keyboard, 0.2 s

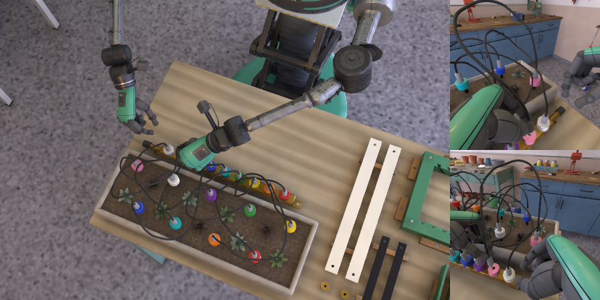R -297 1274 571, 52 82 -22, -39 0 -92, 5, tips 15 32 125, 15 61 126, 7 44 75, -10 40 66, -21 39 59. L -214 1296 509, -44 80 41, 69 0 73, 0, tips 17 -40 125, 16 -55 126, 7 -45 65, -10 -42 58, -22 -41 53. Base. Camera 1413, -6 93 36, 100 7 0

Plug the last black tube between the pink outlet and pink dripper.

L> a3 f4 w1 k1 l1
